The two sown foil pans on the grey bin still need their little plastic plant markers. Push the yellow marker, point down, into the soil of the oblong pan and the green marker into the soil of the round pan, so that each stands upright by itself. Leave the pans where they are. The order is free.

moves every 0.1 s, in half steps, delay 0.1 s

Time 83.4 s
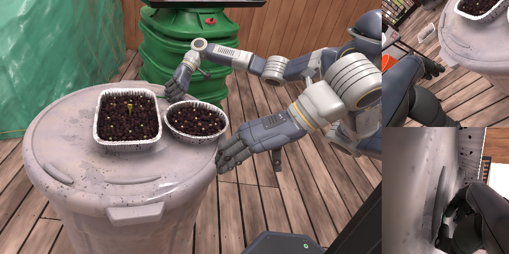C537 R489629461427566485521500402004t517533606i518560608m506543574r490540566l478539560e589595469 L539593342500600500600500495096t515512623i521394624m504394625r487393622l472396602e610591374

Rt500503500i500495500
Rt500499500i500499500
Rt501501498i501498498m500500499r500500499l501500499
Rt501503497i501496497m500500497r500500497l501500497
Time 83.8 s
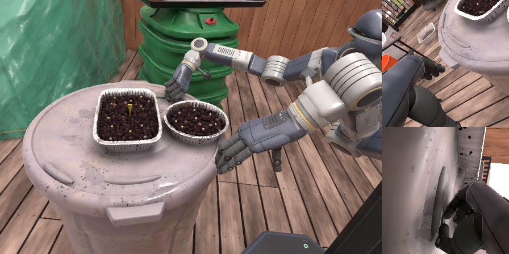C537 R489629461427566485521500402003t517533606i518558608m506543574r490540566l479539560e589595469 L539593343500600500600500495096t515512623i521394624m504394625r487393622l472396602e610591374

hold
Ri500496499m500500497r500500497l501500497
Rt501503499m500500497r500500497l501500497
Rm500500497
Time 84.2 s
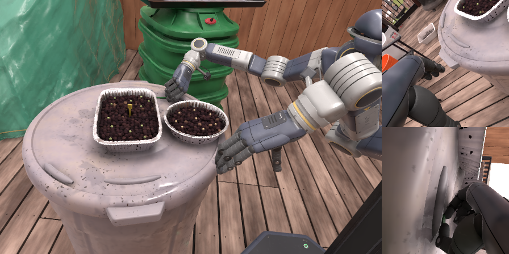C537 R489629461427566485521500402002t517534606i518558607m506544570r490540562l479539556e589595469 L539593343500600500600500495096t515512623i521394624m504394625r487393622l472396602e610591374

Rm500500497r500500497l500500498
Rm500500497r500500497l500500498
hold
Rm500500497r500501498l500501498
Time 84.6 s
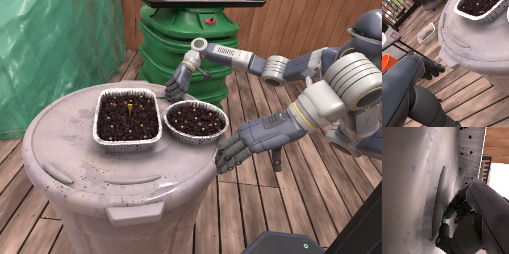C537 R489629461427566485521500402002t517534606i518557607m507544566r490540559l479539553e589595469 L539593343500600500600500495096t515512623i521394624m504394625r487393622l472396602e610591374

R502500499
R502496499
R502490499m500501499r500501499l500501499
R501482498i500497499
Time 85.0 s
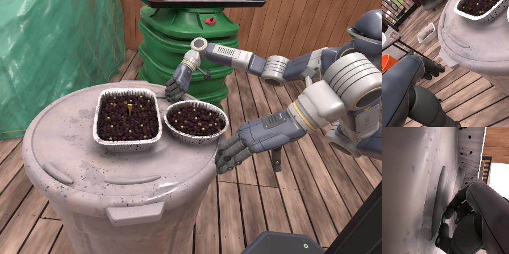C537 R489629461427567485521500402002t518534606i518557608m507544564r490541558l479540552e589595469 L539593343500600500600500495096t515512623i521394624m504394625r487393622l472396602e610591374

R501474498t500501499i500499500m500501501r499502500l500501500
R503470497m500500502r499501501l500500502
R503464497t500503499i501498499m500499503r500500502
R502462499r500499502e499482511
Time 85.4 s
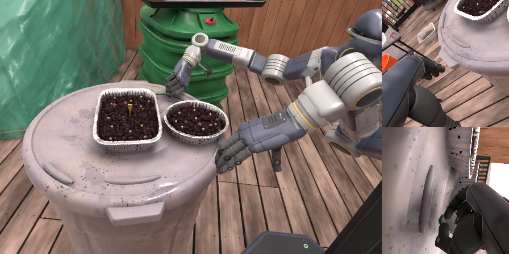C537 R489622461427567485521500402001t518534606i519557608m507544566r490542559l478541553e589594470 L539593343500600500600500495096t515512623i521394624m504394625r487393622l472396602e610591374

R502472499m500500502l501499501
Ri500497499r500500501l501499501
R501496498
hold
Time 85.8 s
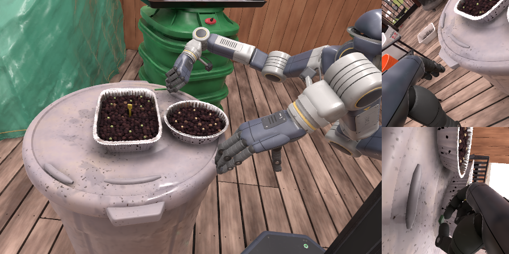C537 R489619461427567485521500402001t518534606i519557608m507544567r490541560l479540554e589592471 L539593343500600500600500495096t515512623i521394624m504394625r487393622l472396602e610591374

hold
hold
hold
hold
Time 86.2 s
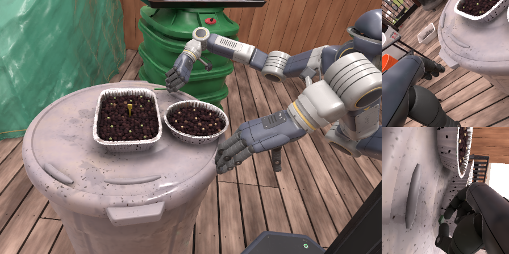C537 R489619461427567485521500402001t518534606i519557608m507544567r490541560l479540554e589592471 L539593343500600500600500495096t515512623i521394624m504394625r487393622l472396602e610591374

hold
hold
hold
hold
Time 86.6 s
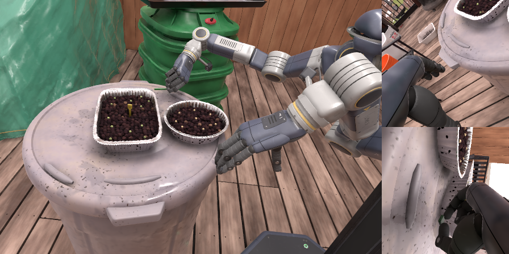C537 R489619461427567485521500402001t518534606i519557608m507544567r490541560l479540554e589592471 L539593343500600500600500495096t515512623i521394624m504394625r487393622l472396602e610591374

hold
hold
hold
hold
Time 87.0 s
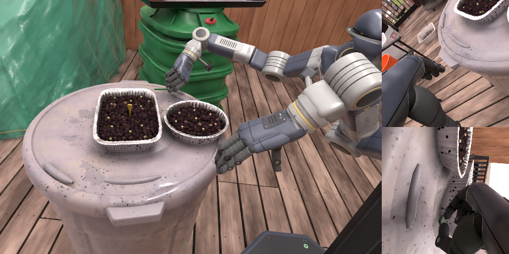C537 R489619461427567485521500402001t518534606i519557608m507544567r490541560l479540554e589592471 L539593343500600500600500495096t515512623i521394624m504394625r487393622l472396602e610591374

hold
hold
hold
hold
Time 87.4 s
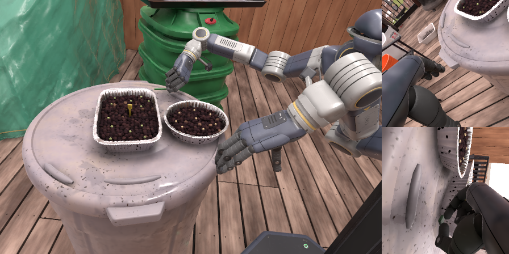C537 R489619461427567485521500402001t518534606i519557608m507544567r490541560l479540554e589592471 L539593343500600500600500495096t515512623i521394624m504394625r487393622l472396602e610591374

hold
hold
hold
hold
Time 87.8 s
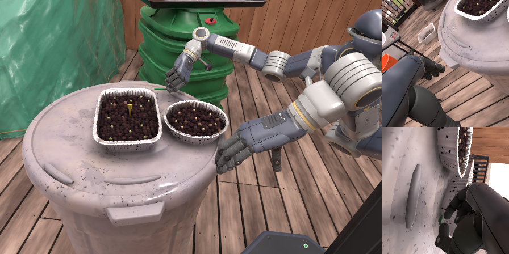C537 R489619461427567485521500402001t518534606i519557608m507544567r490541560l479540554e589592471 L539593343500600500600500495096t515512623i521394624m504394625r487393622l472396602e610591374

hold
hold
hold
hold
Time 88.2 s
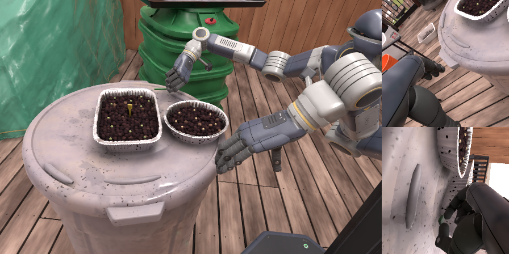C537 R489619461427567485521500402001t518534606i519557608m507544567r490541560l479540554e589592471 L539593343500600500600500495096t515512623i521394624m504394625r487393622l472396602e610591374

hold
hold
hold
hold
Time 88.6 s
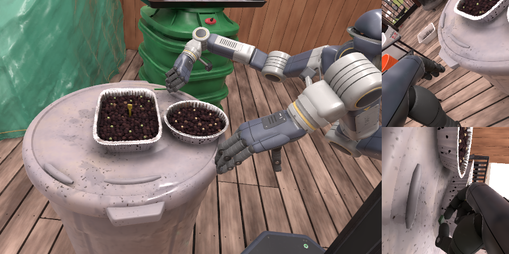C537 R489619461427567485521500402001t518534606i519557608m507544567r490541560l479540554e589592471 L539593343500600500600500495096t515512623i521394624m504394625r487393622l472396602e610591374

hold
hold
hold
hold
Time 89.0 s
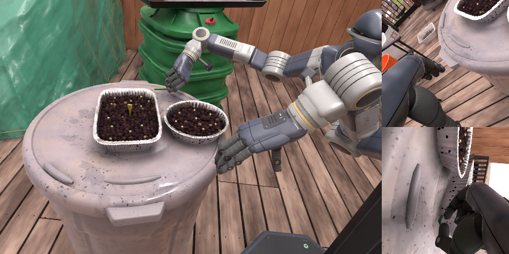C537 R489619461427567485521500402001t518534606i519557608m507544567r490541560l479540554e589592471 L539593343500600500600500495096t515512623i521394624m504394625r487393622l472396602e610591374

hold
hold
hold
hold
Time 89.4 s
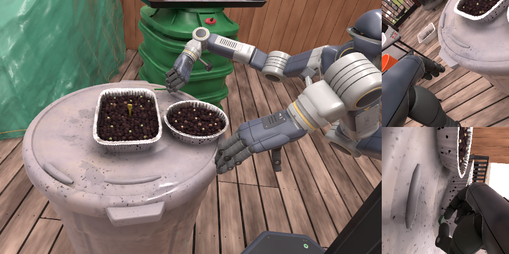C537 R489619461427567485521500402001t518534606i519557608m507544567r490541560l479540554e589592471 L539593343500600500600500495096t515512623i521394624m504394625r487393622l472396602e610591374

hold
hold
hold
hold
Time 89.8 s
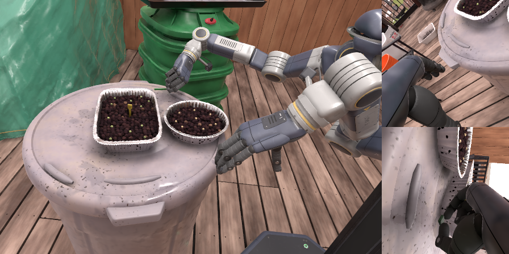C537 R489619461427567485521500402001t518534606i519557608m507544567r490541560l479540554e589592471 L539593343500600500600500495096t515512623i521394624m504394625r487393622l472396602e610591374

hold
hold
hold
hold
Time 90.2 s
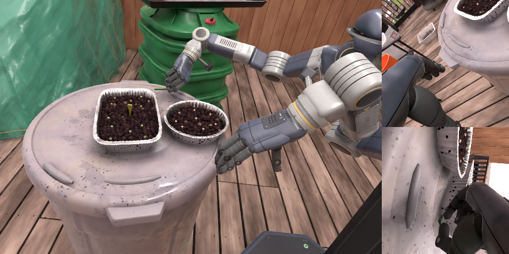C537 R489619461427567485521500402001t518534606i519557608m507544567r490541560l479540554e589592471 L539593343500600500600500495096t515512623i521394624m504394625r487393622l472396602e610591374

hold
hold
hold
hold
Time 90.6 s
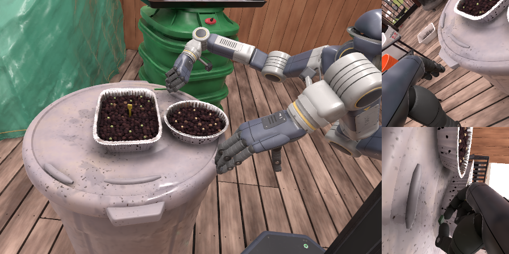C537 R489619461427567485521500402001t518534606i519557608m507544567r490541560l479540554e589592471 L539593343500600500600500495096t515512623i521394624m504394625r487393622l472396602e610591374

hold
hold
hold
hold
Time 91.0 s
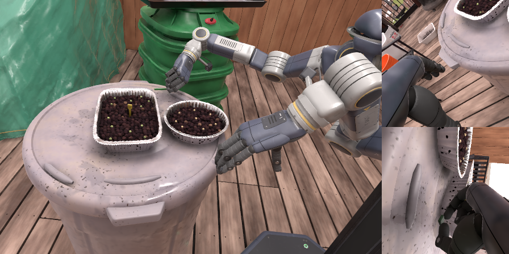C537 R489619461427567485521500402001t518534606i519557608m507544567r490541560l479540554e589592471 L539593343500600500600500495096t515512623i521394624m504394625r487393622l472396602e610591374

hold
hold
hold
hold
